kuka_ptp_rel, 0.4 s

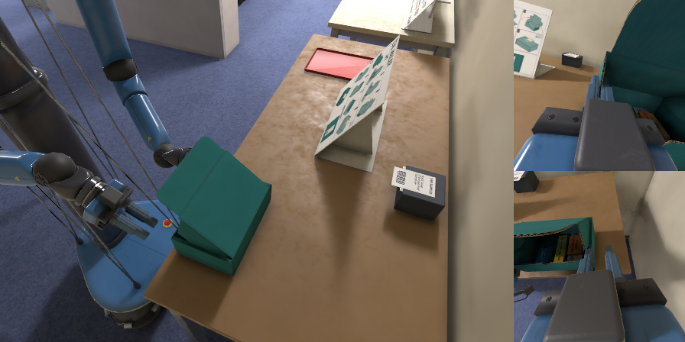R joints -14 -30 127 -15 -40 12, 437 -164 957, 86 5 -51, 10 -99 8, 24. L joints -32 -12 80 -128 -47 135, 505 105 920, 98 7 16, 6 -100 5, 6. Torso joints 736. Base. Camera 804 -376 1547, -28 60 -75, 91 42 0

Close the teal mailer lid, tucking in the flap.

R: PTP_REL {A1 2.50, A2 9.28, A3 14.06, A4 8.47, A5 -36.26, A6 -35.35}
R: GRIP(64.0)
L: GRIP(0.0)
